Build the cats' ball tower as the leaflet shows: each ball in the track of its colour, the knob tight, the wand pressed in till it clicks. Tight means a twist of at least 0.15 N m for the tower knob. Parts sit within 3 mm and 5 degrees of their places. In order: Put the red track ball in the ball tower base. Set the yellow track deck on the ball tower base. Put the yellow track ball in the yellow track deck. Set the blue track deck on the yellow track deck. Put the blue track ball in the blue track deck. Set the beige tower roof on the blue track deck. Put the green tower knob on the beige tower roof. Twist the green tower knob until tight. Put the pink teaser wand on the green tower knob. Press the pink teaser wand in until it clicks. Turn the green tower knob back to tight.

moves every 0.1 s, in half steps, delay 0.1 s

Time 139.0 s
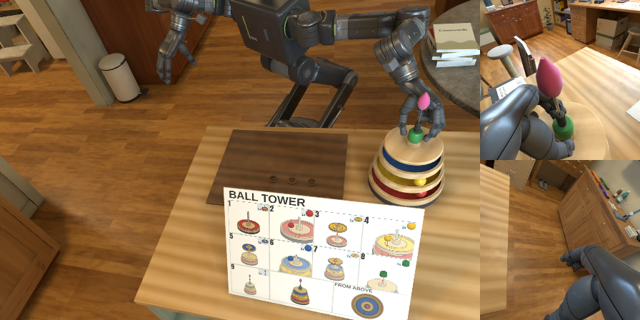C547 R419655507500600500425500434096t515488623i521606624m504606625r487607622l472604602e396624589 L582670412476589461414500552035t515479624i524429626m506428625r490460566l478461559e607650512

Lt500496500i500506500m500505500
Li500506500m500505500
Lt500497499i500503499m500502499r500500499
Lt501486496i499508497m500507497r500500497l501500498
Lt502475492i498512495m500511495
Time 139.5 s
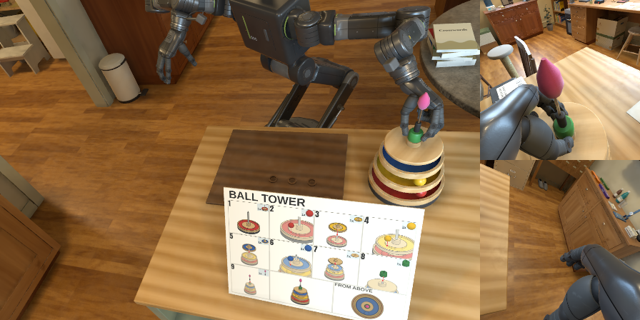C547 R419655507500600500425500434096t515488623i521606624m504606625r487607622l472604602e396624589 L582670412476589461414500551029t515476624i524433626m506432626r490460566l478461559e608650512

Lt502473491i498514495m500513495r500500497l501500497
Li498515496r500500497
Lr500500497l501500498
Lr500500497l500500498
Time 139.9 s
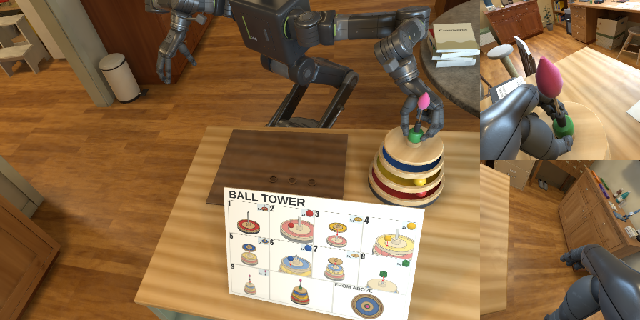C547 R419655507500600500425500434096t515488623i521606624m504606625r487607622l472604602e396624589 L582670412476589461414500551026t515474624i525434625m506433625r490460562l479461556e607650512

Lr500500497l500500498
hold
Lt503474491r500499497l500499498
hold
